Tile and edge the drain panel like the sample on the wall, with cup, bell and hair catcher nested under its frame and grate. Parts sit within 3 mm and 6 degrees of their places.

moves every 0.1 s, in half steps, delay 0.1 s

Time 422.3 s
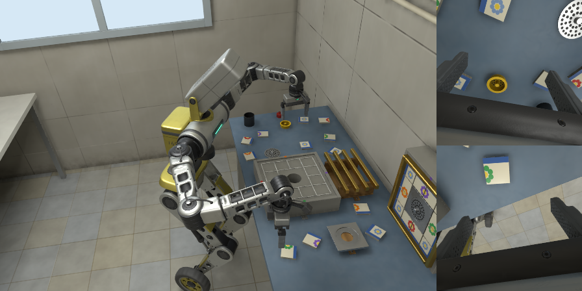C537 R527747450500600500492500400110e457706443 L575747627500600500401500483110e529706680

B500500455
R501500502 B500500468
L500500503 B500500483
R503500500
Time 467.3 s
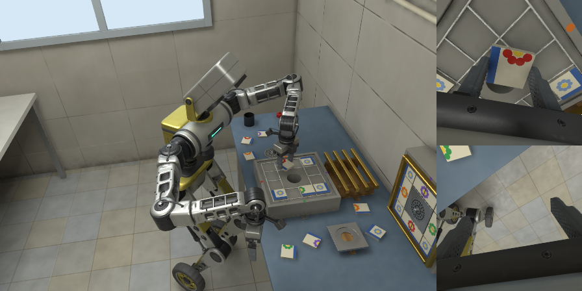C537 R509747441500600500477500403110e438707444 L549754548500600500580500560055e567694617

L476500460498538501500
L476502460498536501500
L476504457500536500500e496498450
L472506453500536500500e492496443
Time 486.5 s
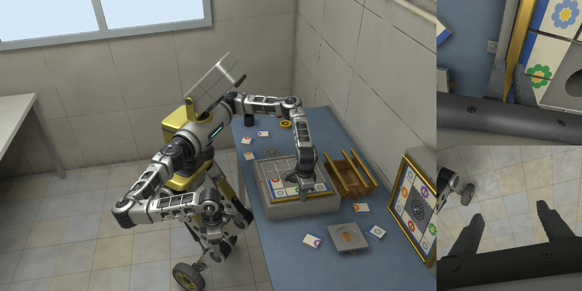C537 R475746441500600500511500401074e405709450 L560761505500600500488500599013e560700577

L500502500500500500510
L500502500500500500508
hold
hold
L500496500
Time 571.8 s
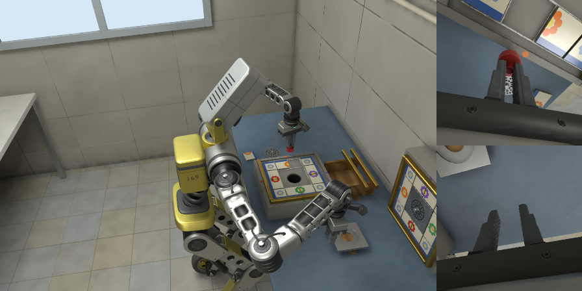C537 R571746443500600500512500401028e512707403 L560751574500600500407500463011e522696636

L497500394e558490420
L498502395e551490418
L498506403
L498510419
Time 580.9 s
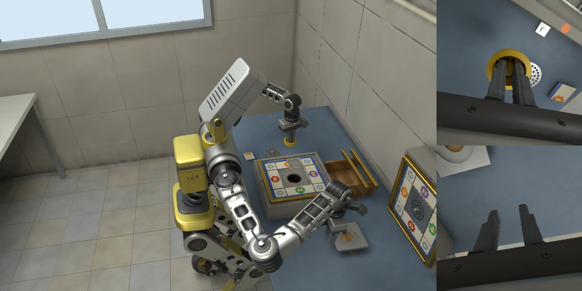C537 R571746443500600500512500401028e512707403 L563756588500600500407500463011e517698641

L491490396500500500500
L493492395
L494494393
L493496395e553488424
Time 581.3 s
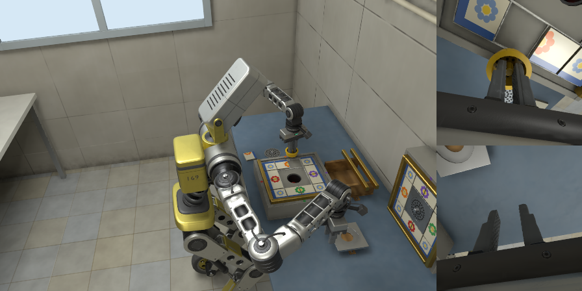C537 R571746443500600500512500401028e512707403 L561754568500600501407500463011e527696631

L493500397e546486422
L493506407
L494510420
L497514444
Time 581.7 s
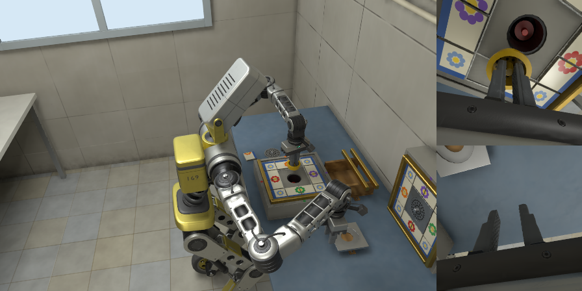C537 R571746443500600500512500401028e512707403 L559755546500600501407500463011e538694614

L498518470
L501512489
L500504497
hold
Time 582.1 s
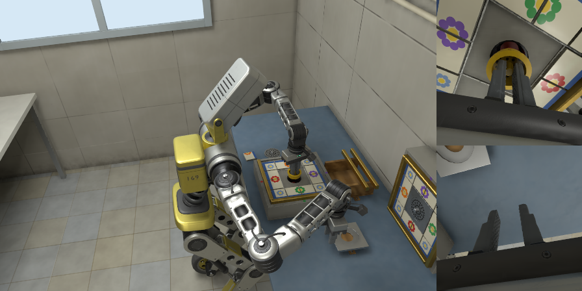C537 R571746443500600500512500401028e512707403 L559758537500600500407500463011e541695607

hold
L500510500
L500520500
L499524498
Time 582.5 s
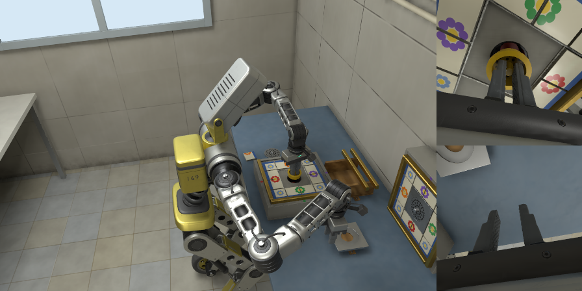C537 R571746443500600500512500401028e512707403 L558758537500600500407500463011e541696607

L499524498
L500524500
L500524500
L498520501
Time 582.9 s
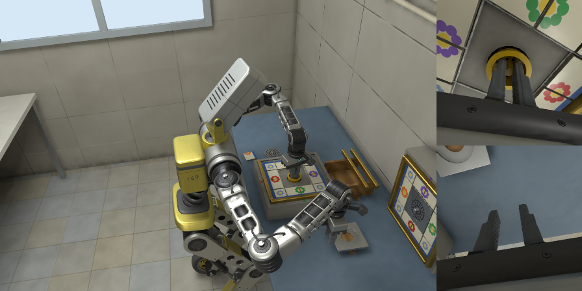C537 R571746443500600500512500401028e512707403 L558765537500600500407500463011e542699606

L500514500
L500510500
L500508500500498500500
hold
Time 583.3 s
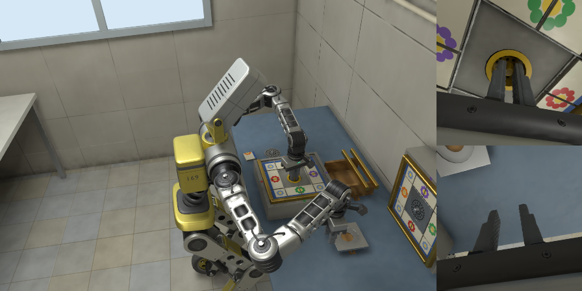C537 R571746443500600500512500401028e512707403 L558767537500600500407500463011e542700606

hold
L501498502
L501494502e499488498
L502492499497500497500
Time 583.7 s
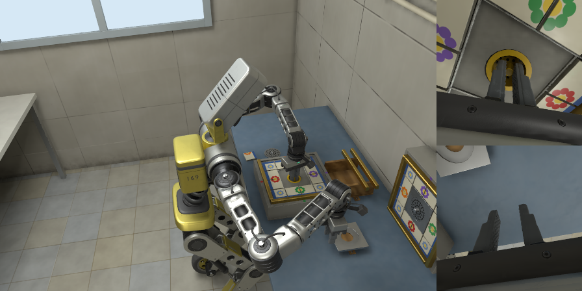C537 R571746443500600500512500401028e512707403 L558767537500600500407500463011e542700606

L502496499495500494500
L501504502
L500512500
hold
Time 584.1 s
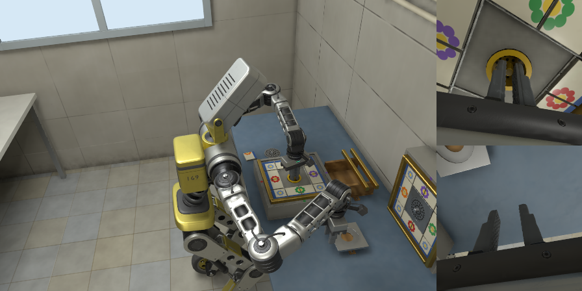C537 R571746443500600500512500401028e512707403 L558766537502600498407501462011e541700608

hold
hold
L501500502500500500510
L500500500500500500506
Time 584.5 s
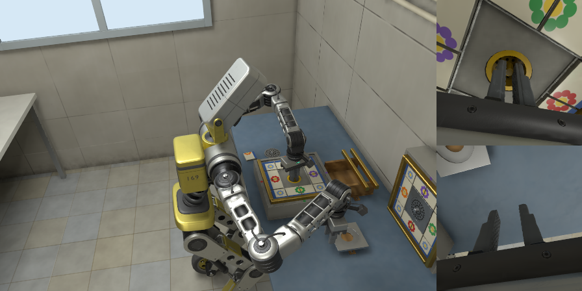C537 R571746443500600500512500401028e512707403 L558767537502600498407501462011e541700608

hold
hold
L498490501
L500472503
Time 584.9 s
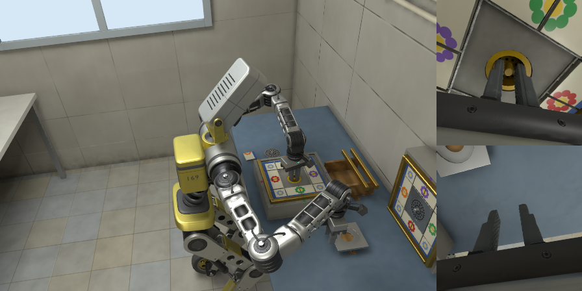C537 R571746443500600500512500401028e512707403 L558767537502600498407501462017e541700607

L499456517500506500500
L492446542500514500500
L484448570501520502540
L479458588501522502540
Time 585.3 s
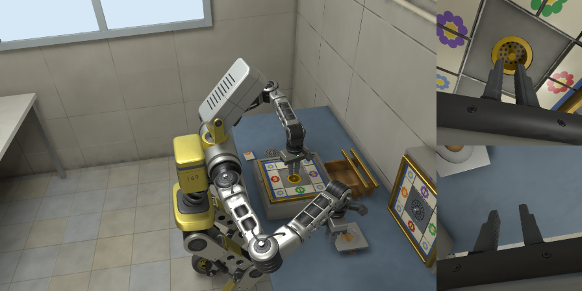C537 R571746443500600500512500401028e512707403 L557757543503600498405502469017e537695616

L478466599501524502540e442488585
L478472602501526502525e435492584
L476476603503526503500e429500580
L476480603503526503500e426506573
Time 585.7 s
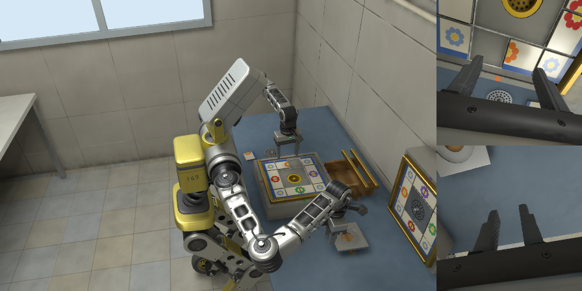C537 R571746443500600500512500401028e512707403 L553750562502600498401501485074e527693631

L477484605503526500500e420512567
L479486603503526500500e417512560
L477488605501528502500
L477490605501528502500
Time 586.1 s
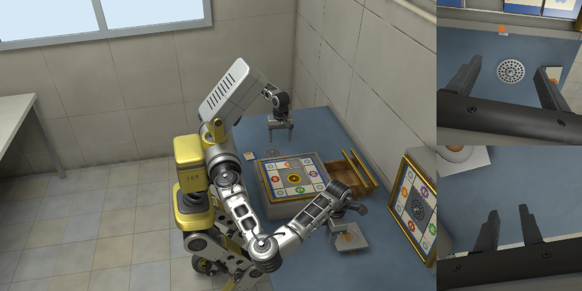C537 R571746443500600500512500401028e512707403 L549747585501600499400501505074e509696646

L478492599503524500500
L480496589503522500500
L484502570503516500500
L491506548501508502500
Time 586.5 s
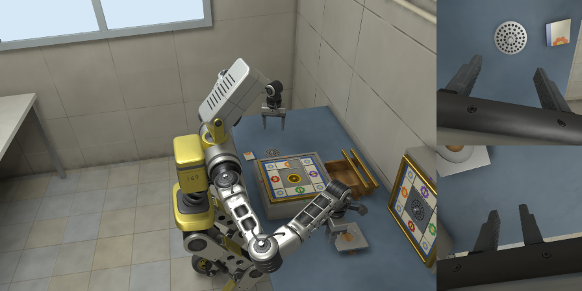C537 R571746443500600500512500401028e512707403 L544745607500600500403500523074e491701655

L495506525
L498502510
hold
hold
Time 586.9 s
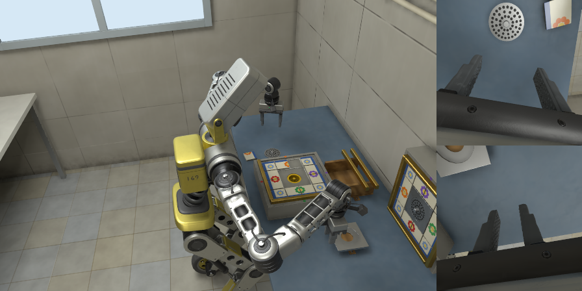C537 R571746443500600500512500401028e512707403 L542746614500600500404500527074e486703656

B500500501
B499500509
B498500523
B497500539
R501500502 L498502501 B496500553
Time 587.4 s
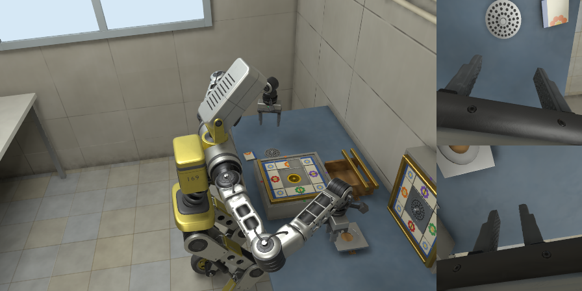C537 R573746446500600500515500401028e516707404 L539746616500600500403500524074e481702657

R503500503500498500500 B496500563
L498500501 B496500568
B495499568
B495499564
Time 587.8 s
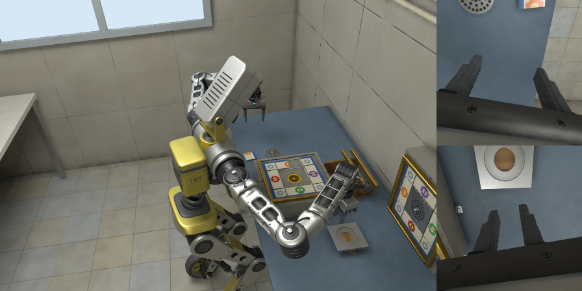C537 R584746466500600500533500406028e536707415 L520746627500600500400500506074e455703657

B496500556
B497500544
R499500498 B498500529
L502500499 B499500513
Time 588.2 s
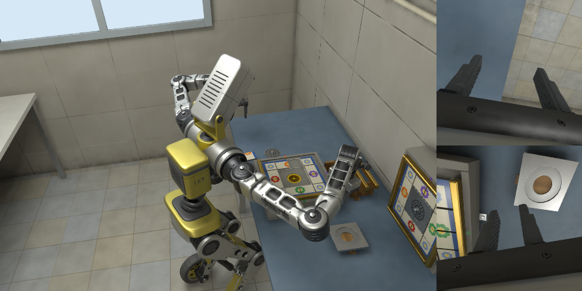C537 R591746488500600500550500413028e554707429 L499746635500600500401500487074e429703651

R500500497 L504500499 B500500511
B500500523
L498500501 B500500536
B500500536
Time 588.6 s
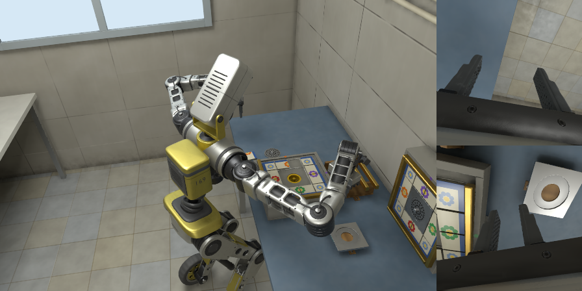C537 R593746493500600500554500416028e557707432 L495746636500600500401500483074e425702650

B500500523
hold
R500500497500502500500 L502500499
R500500500
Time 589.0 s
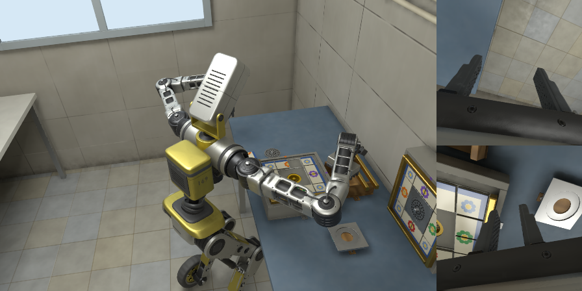C537 R595746503500600500560500420028e564707439 L486746638500600500403500476074e416703647

hold
hold
hold
L511498485
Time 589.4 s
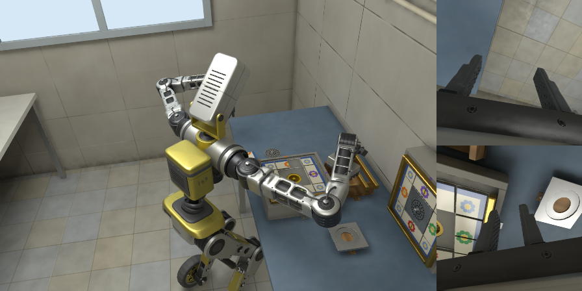C537 R595746502500600500559500419028e563707439 L487746638500600500403500476074e416703647

L525500468
L540512449
L551524434
L556534427
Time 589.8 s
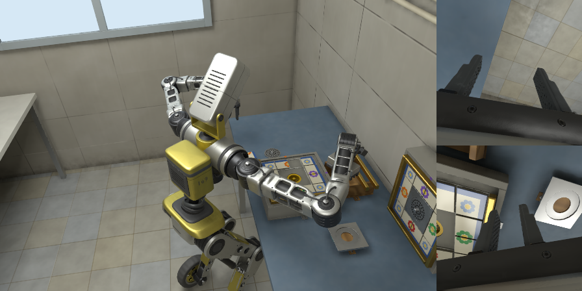C537 R595746502500600500559500419028e563707439 L493747629500600500403500476074e422701649

L556542427e584494508
L554550428
L551554431
L548560437
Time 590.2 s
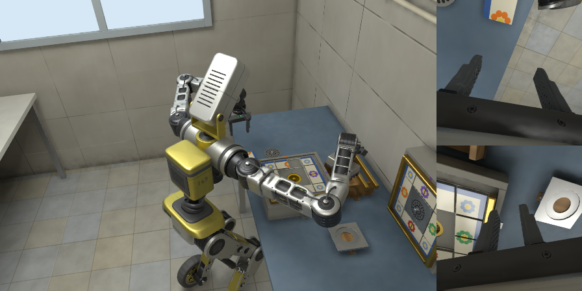C537 R595746502500600500559500419028e563707439 L505757613499600500403499476074e441701650

L545566442
L536566456499502498500
L523562469
L512548484e524520495
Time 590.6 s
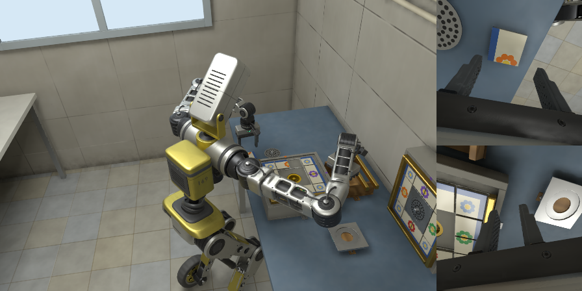C537 R595746502500600500559500419028e563707439 L513771602499600500403499477074e458707648

L505534493e511512498
L502516499e503504500
hold
hold
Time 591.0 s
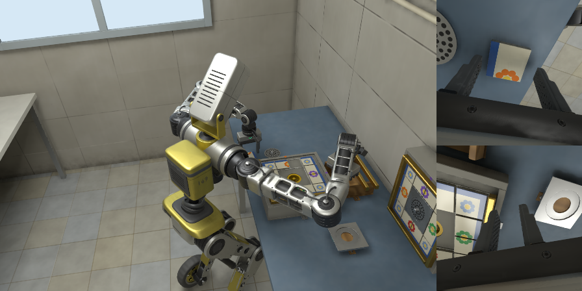C537 R595746502500600500559500419028e563707439 L514778600500600500403500477074e462710648

hold
L503514500
L504526502
L503522500
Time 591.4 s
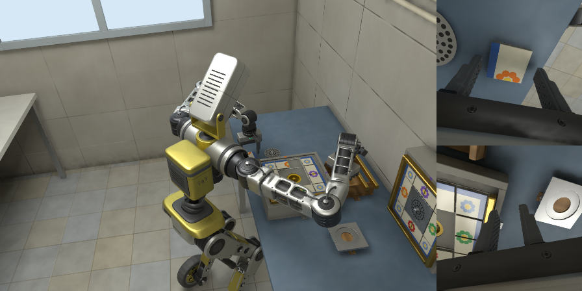C537 R595746502500600500559500419028e563707439 L515780600500600500403500477074e462710647

L501510502502500499460
L500502500502500499460
L500500500500500500460
L500498500500500500490
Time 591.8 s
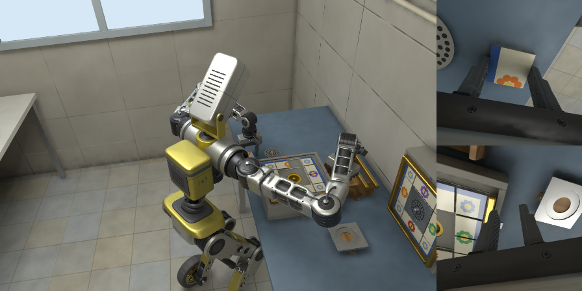C537 R595746502500600500559500419028e563707439 L515782600500600500403500477055e462712647

L500498500500500500490
L500500500500500500490
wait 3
L502478499500496500500
L505458496500490500500
L511446491500480500500
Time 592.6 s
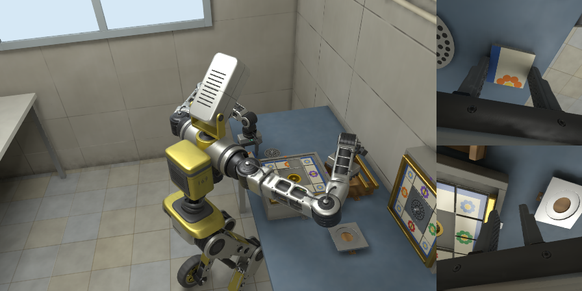C537 R595746502500600500559500419028e563707439 L515780600500600500403500476055e462711647

L520446483500470500500
L528450478500464500500
L534456473500462500500
L539460471500462500500
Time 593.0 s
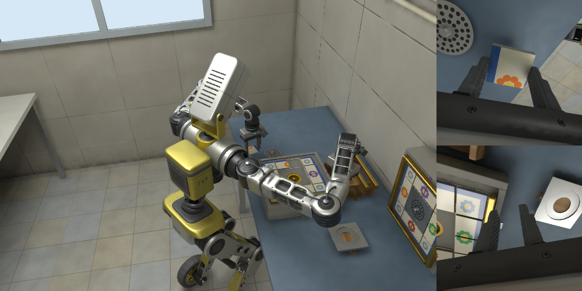C537 R595746502500600500559500419028e563707439 L520767596500600500412500453055e469705645

L540466467500464500500e547474475
L542470466500464500500
L543472465500464500500
L543476465499464498500
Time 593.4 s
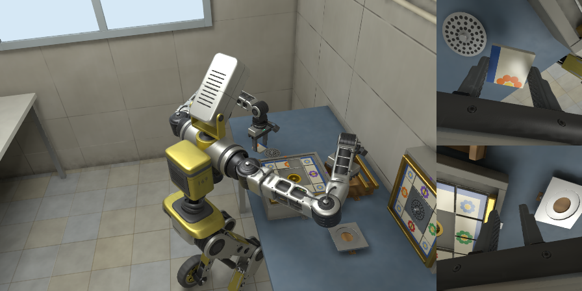C537 R595746502500600500559500419028e563707439 L529760589500600500428500430055e479700638

L546480465499464498500
L546482465500464500500
L546482462500464500500
L546484462502462499500
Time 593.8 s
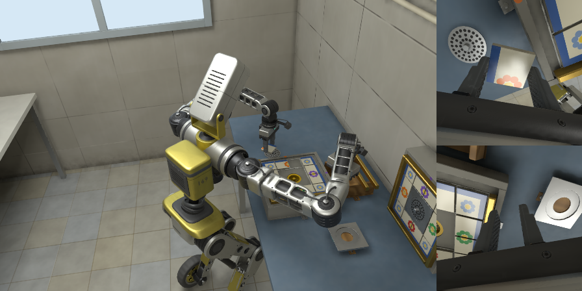C537 R595746502500600500559500419028e563707439 L538756582500600500447500415055e487699633

L546488462500462500500
L548492461499464498500e538490456
L549494462499464498500e537492454
L549496462502464499500e536494450
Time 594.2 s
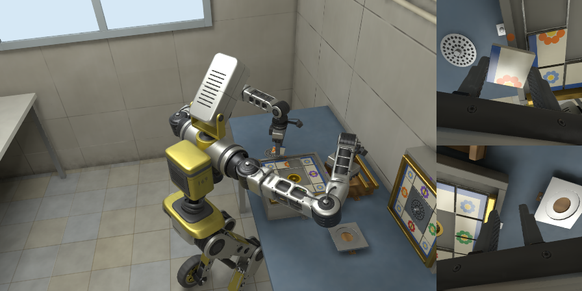C537 R595746502500600500559500419028e563707439 L548753573499600500473500404055e496697623

L548500461500464500500e533500450
L546506462499464498500e533506450
L543512465499466498500e529506451
L531520475502478499500e521512463
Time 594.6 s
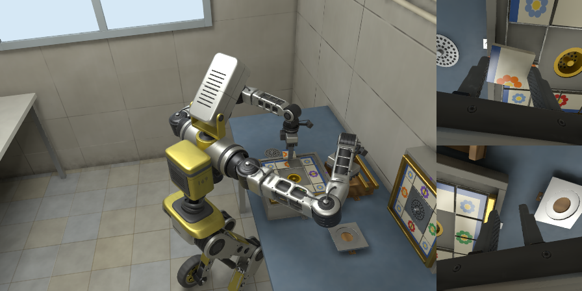C537 R595746502500600500559500419028e563707439 L558753565500600500501500400055e504697612

L519522486502490499500e511514479
L508514493e506504489
L502504499e502504499
hold
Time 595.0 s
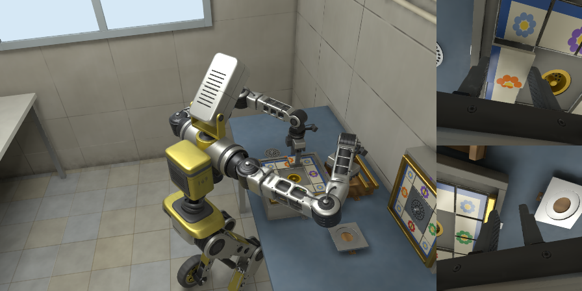C537 R595746502500600500559500419028e563707439 L563757561500600500512500401055e507699606

hold
L500508500
L502518499
L502520499
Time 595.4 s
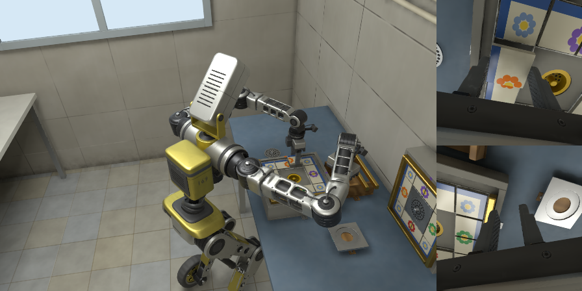C537 R595746502500600500559500419028e563707439 L563759561500600500512500401055e507700606

L500518500
L500514500
L501510502
hold
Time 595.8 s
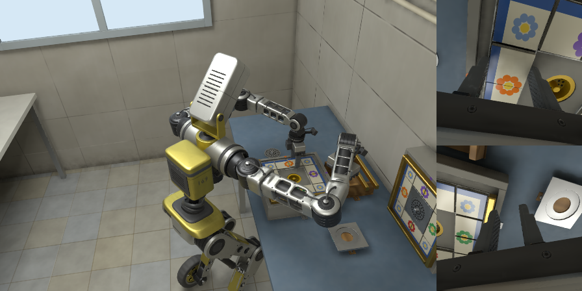C537 R595746502500600500559500419028e563707439 L563762561500600500512500401055e507702606

hold
hold
L499500498500500500510
L500500500500500500507
L500500500
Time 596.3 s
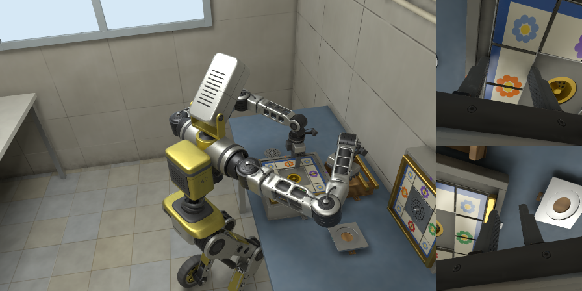C537 R595746502500600500559500419028e563707439 L563763561500600500512500401055e507702606

hold
L497490503
L491474508
L477462525500498500508e481470530
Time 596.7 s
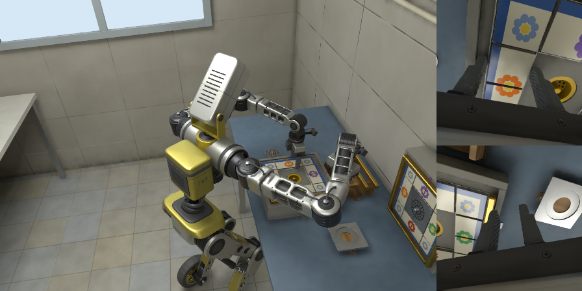C537 R595746502500600500559500419028e563707439 L563762561500600500511500401062e507702606

L453462549
L435468568
L427474575
L426478576
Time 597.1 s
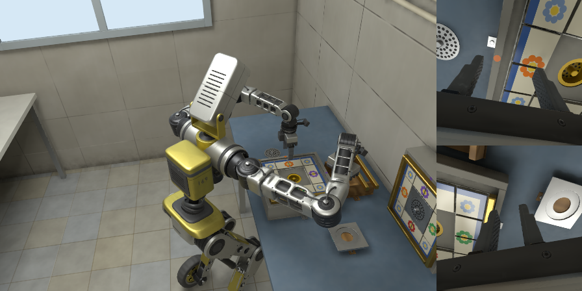C537 R595746502500600500559500419028e563707439 L554754571501600500512500401070e500696618

L423482578e423486573
R505496509500496500500 L424484580e416488568
R514490522500488500500 L424486580e412494561
R525490534500478500500 L424490580e407498555
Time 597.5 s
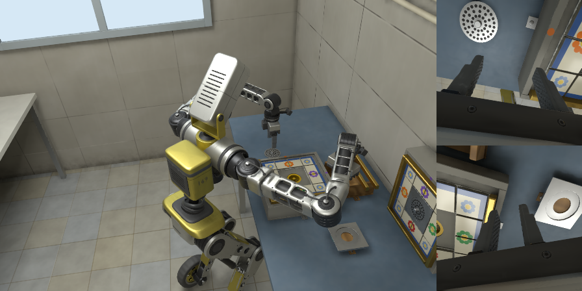C537 R595745503500600500560500420028e564707440 L538750588501600500512500401070e483694635

R531496545500470500500 L423490578
R536502551500466500500 L423490578
R536504553500464500500 L424490580
R536506553500464497500 L424492580
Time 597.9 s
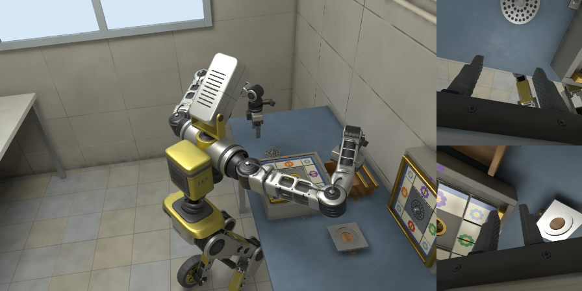C537 R603744513499600500577501436028e572705452 L519747607501600500512500401070e455695648

R536508551500464497500 L423492578
R536510551500464500500 L424494577e396510506
R536510551500464500500 L425494579
R535512552502464499500 L424494580
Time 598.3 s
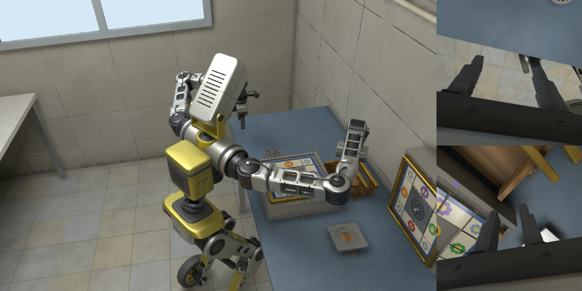C537 R611746525499600500592501460028e578705464 L503746625501600500512500401070e432698650

R535514552502464499500 L423496578
R535516549500464500500e515496559 L423496578
R535520549500464500500e512498559 L424498580
R534522548500464497500e509502556 L428500576
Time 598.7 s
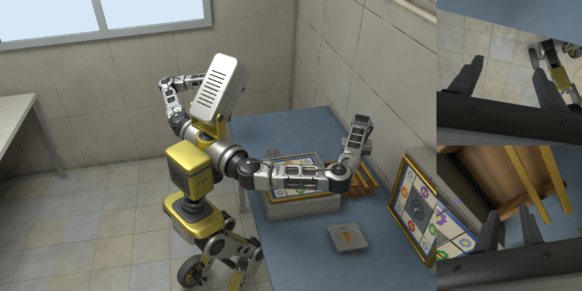C537 R618749534499600500599501483028e581704473 L488745640501600500512500401070e417702647

R532528546500464497500 L435502568
R526530536502470499500 L448504553
R515528524500482500500 L465506536
R509520511 L480504520
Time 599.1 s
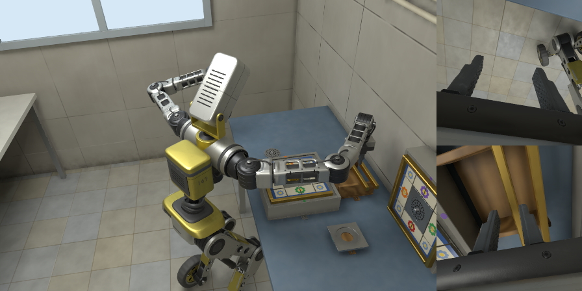C537 R624755544500600500600500509028e583706485 L474745655501600500512500401070e404706642

hold
R501502502502500499500
hold
hold
